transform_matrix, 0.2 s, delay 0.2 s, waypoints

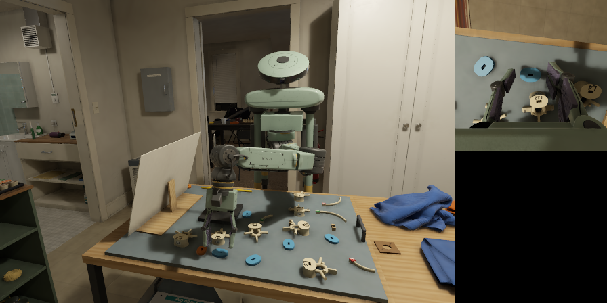R 878 -118 922, 28 -3 -96, 9 -99 5, 60. Base. Camera 1513 111 1355, -93 -28 -24, -28 96 -4
matrix: 0.957 0.086 0.278 0.878 0.097 -0.995 -0.026 -0.118 0.274 0.052 -0.960 0.922; gripper: 0.060
base: 0.000 0.000 0.000

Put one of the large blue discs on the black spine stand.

matrix: 0.960 0.060 0.273 0.878 0.074 -0.996 -0.041 -0.118 0.270 0.059 -0.961 0.896
